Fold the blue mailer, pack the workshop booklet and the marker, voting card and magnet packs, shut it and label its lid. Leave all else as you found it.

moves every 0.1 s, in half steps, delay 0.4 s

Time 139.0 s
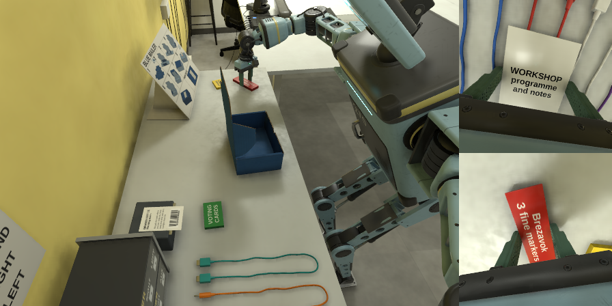C544 R513682560500600500424500434048e588609561 L513682226483599497487501599104e579614277

L512454577500528500500
L515476593502526500500
L518484611502530500500
L520488625500534500500
L521490631500536500500
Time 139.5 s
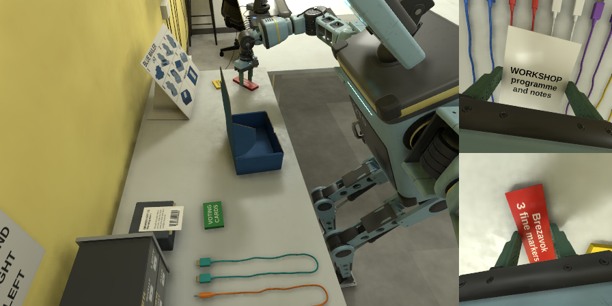C544 R513682561500600500424500435048e588609561 L513665235483598500505501600104e588608273

L521492633502536498500
L521492631502534498500
L521492629502534498500
L521492631502536500500
L521492631502536500500
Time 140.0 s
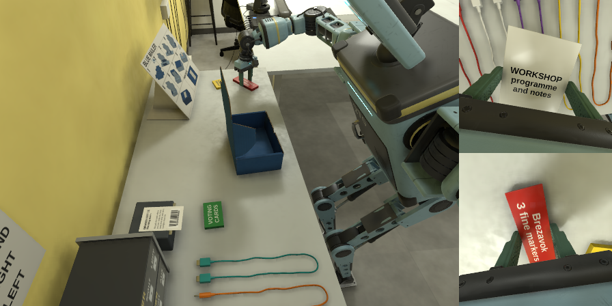C544 R513682561500600500424500434048e588609561 L518662266483598505535501594104e603607270

L521492631502536500500e470492502
L521494631502536498500e460492504
L519492631502536498500e448490507
L521494629502534498500e437490513
L521490631502534500500
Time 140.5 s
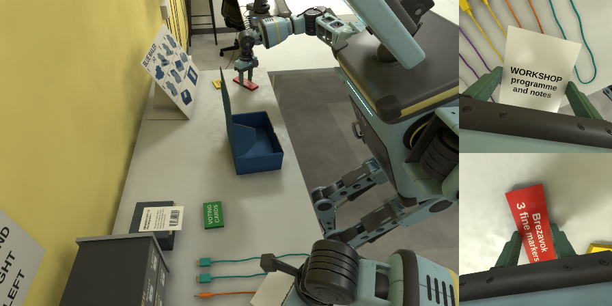C544 R513682560500600500424500434048e588609561 L523659301486598510563501578104e604607270

L521492629502536500500
L521492629502536500500
L520492627502534500500e402482547
L520490627500534500500e397478557
L518490627500536500500e393480571
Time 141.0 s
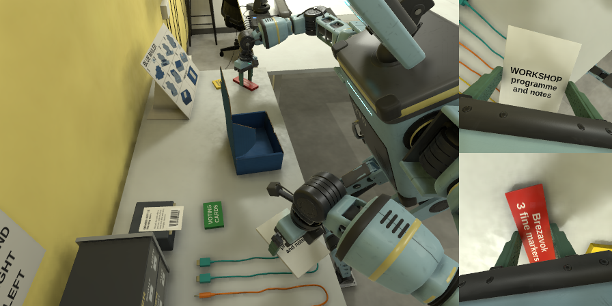C544 R513682560500600500424500434048e588609561 L528657336491599514585500553104e589605273

L520492627502536500500
L514490623502530500500
L494496614502516498500
L475500609e425494602
L467502606e437494601
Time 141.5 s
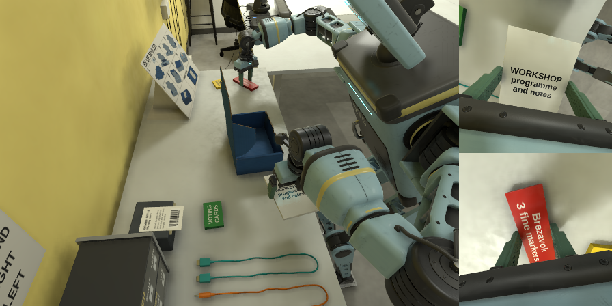C544 R513682560500600500424500434048e588609561 L532655371496599516597500523104e562600287

L465500606e447496601
L465500606e455498604
L465500608e463500606
L465502606e471504606
L465502608e479504607
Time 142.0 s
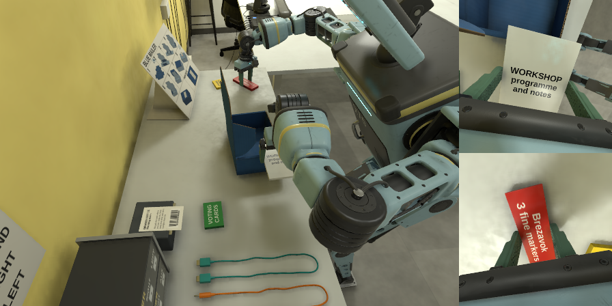C544 R513682560500600500424500434048e588609561 L529654402499599517599499512104e540598314

L465508606e487506605
L465518594
L467556564502500500500
L470588534
L470604509
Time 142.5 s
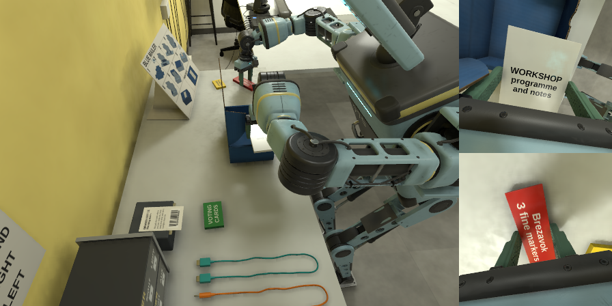C544 R513682561500600500424500434048e588610561 L520655431498599516599500512104e530599343

L500502500
L498502504
hold
hold
hold
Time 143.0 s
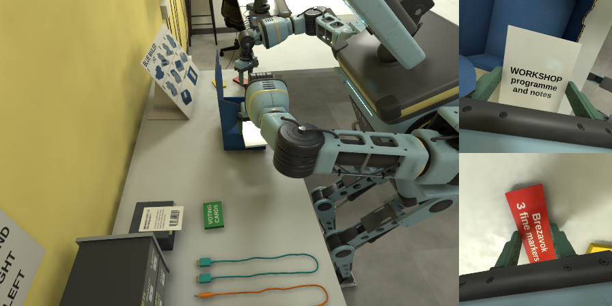C544 R513682560500600500424500434048e588609561 L514663443498598517599500512104e529604358

R500488500 L508490492
R500474500 L517480485
R500468500 L535468486
R500472500 L550464491500502500500
R500482500 L544470502500508500500
L528480509500512500500
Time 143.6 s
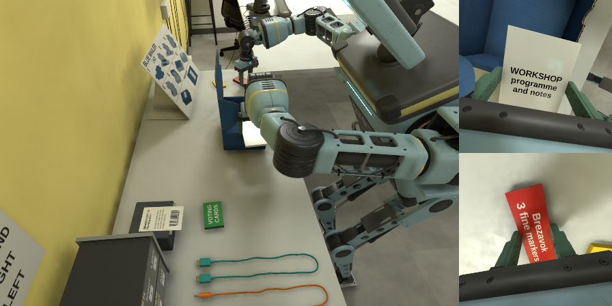C544 R513681561500600500424500434048e588609561 L515662443498598517599500512104e529604357

L521486513500516500500
L519486513500516500500
L512492507500510500500
hold
L500500500
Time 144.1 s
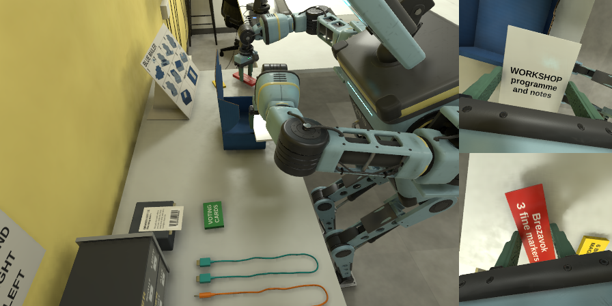C544 R513675560500600500424500434048e589608561 L525655442499598518600500507104e530599355

hold
hold
R500500498 L500500498
R500500496 L498500496 B500499500
R498500494 L498500494 B499497500
R498500492 L498498492 B499496499
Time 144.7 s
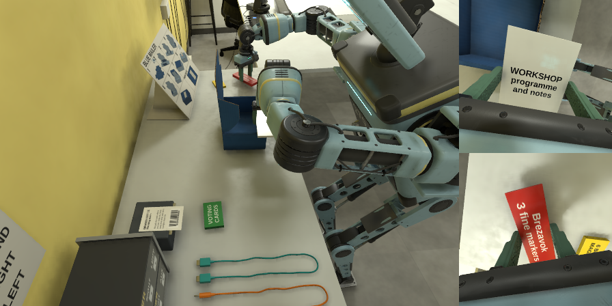C544 R513675560500600500424500434048e589608561 L527653444500598518600500500104e530599357

R497500490 L500498492 B499495499
R497500488 L499500488 B499494499
R495500486 L497500486 B498494500
R495500484 L495500484 B498493499
R495498480 L495498482 B498492499
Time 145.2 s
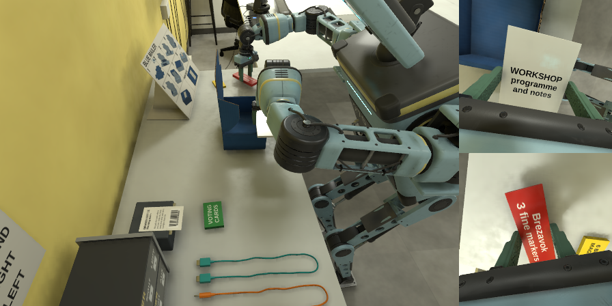C544 R513675561500600500424500435048e589608562 L527653444500598518600500500104e530599357

R493500480 L495500480 B497491499
R493500478500498500500 L495500478 B497490499
R493500476 L495500476 B497489499
R493500476 L495500476498498500500 B497488499
R491500472 L495500474 B497488498
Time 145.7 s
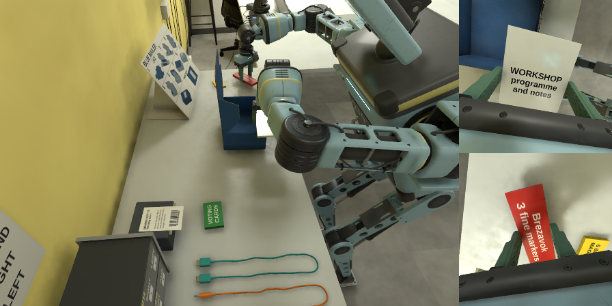C544 R513675560500600500424500435048e589608565 L527653444500598518600500499104e530599357

R491500470 L495498472 B497487498
R491500470 L492498470 B496486498
R491498470 L492500468 B496486499
R490500468500498500500 L494500470 B496486499
R490500466 L492500466500498500500 B496485498
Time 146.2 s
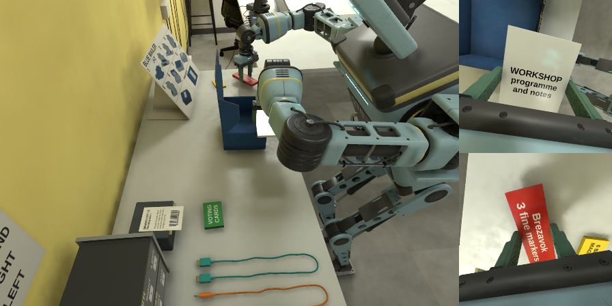C544 R513675560500600500424500435048e588608571 L527653444500599517600500500104e532599357

R490500466 L492500466 B496484498
R490500466 L492500466 B496484498
R488500465 L492500466e508492466 B496484498
R488500465498498500500 L492500464e508496468 B495484498
R488500463 L492500464e508502468 B495483498
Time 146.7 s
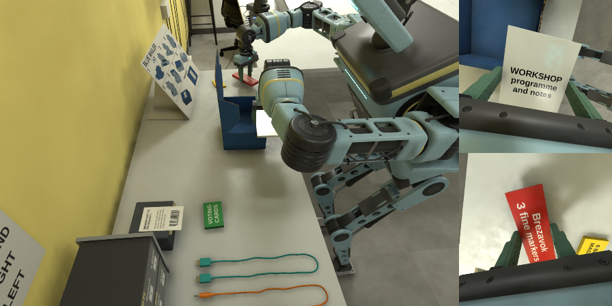C544 R513675561500600500424500434048e587608578 L527653444500599517600500500104e534599358

R490500464e478492491 L492500464500498500500e508502468 B496483498
R488498465 L492498464 B496483498
R488498463 L492500464 B496483498
R490500462 L492498464 B495483498
R490500464500498500500 L492500464 B495484498
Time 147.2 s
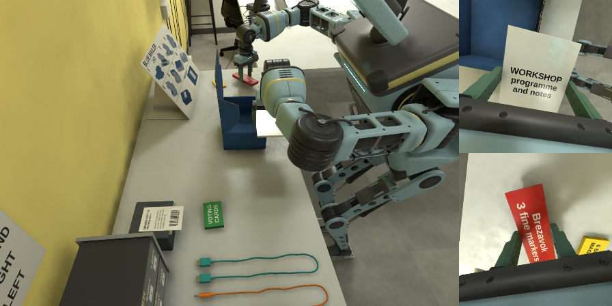C544 R513675561500600500425500434048e585608586 L527653444500599517600500499104e537599358

R488500465 L492500466500498500500 B496484498
R488500465 L492500466 B496484498
R488500465 L490500466 B496484498
R490500468 L494500468 B496485498
R492498468 L494498470 B496485498
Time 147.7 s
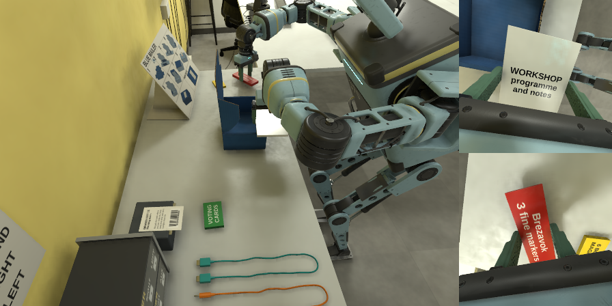C544 R513675561500600500425500434048e582607593 L527653444500599517600500500104e542600359

R490500468500498500500 L492500468 B496486499
R491500470 L494500470 B496486499
R491500472 L495500472500498502500 B497487498
R493498474 L495500474 B497488498
R493500476 L493500474e513494479 B497489499
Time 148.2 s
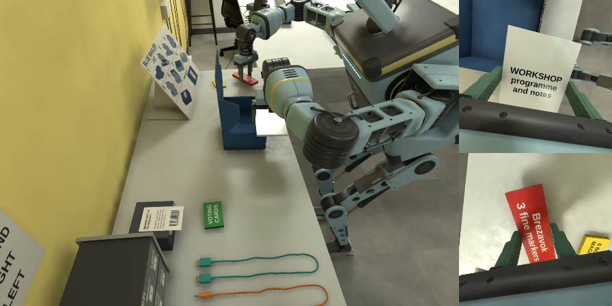C544 R513675561500600500424500435048e579607599 L527653445500598517600500500104e547601361

R493500476 L495500476 B497489499
R493498478 L495498480 B497490499
R493500480 L495500480 B497491499
R495500480 L495500482 B498492499
R495500482e490492493 L497500484 B498492499
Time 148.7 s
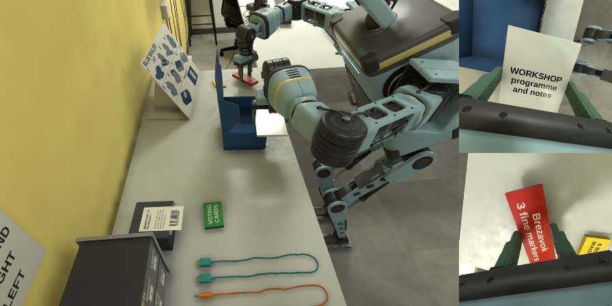C544 R513675561500600500425500434048e577607603 L527653444499598517600501500104e551601362

R495500486500498500500 L497498486 B498493499
R496500490 L497500488 B499494499
R499500490 L499500490 B499496499
R498498492 L498500492 B499497500
R498498494 B499498500
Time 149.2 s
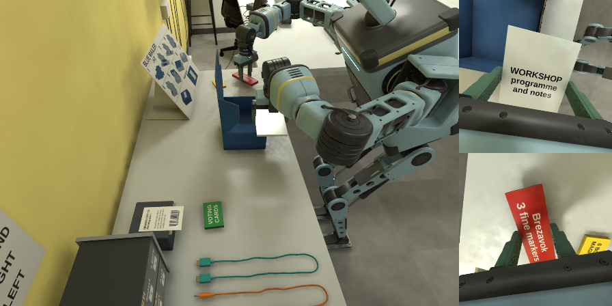C544 R512675562500600500424500435048e575606606 L527653445499598518600501500104e555601363

L500500496
R500500498 B500499500
hold
hold
hold
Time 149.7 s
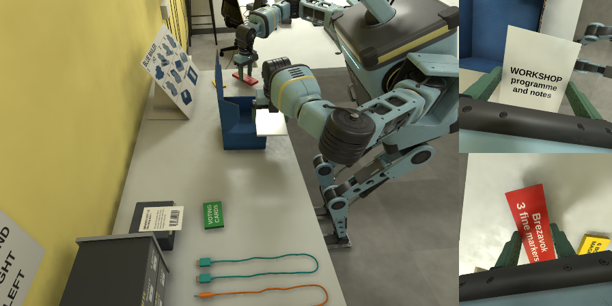C544 R513675562500600500425500434048e574606607 L527653445500598518600501499104e556601364

hold
L498500534
L495500568
L494500584
L488500583
L474500573
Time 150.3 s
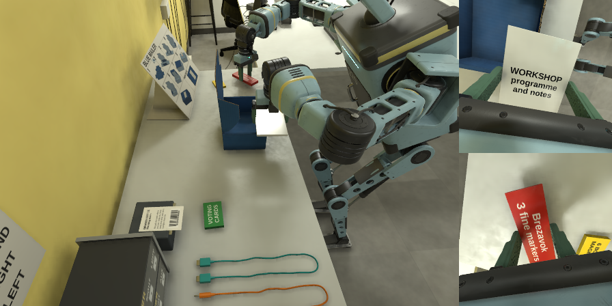C544 R513675562500600500425500434048e574606607 L527653445500598517600501499104e556601364

L457500564
L441502553
L430504544500500500500e483498559
L431514531
L441528525500498500500
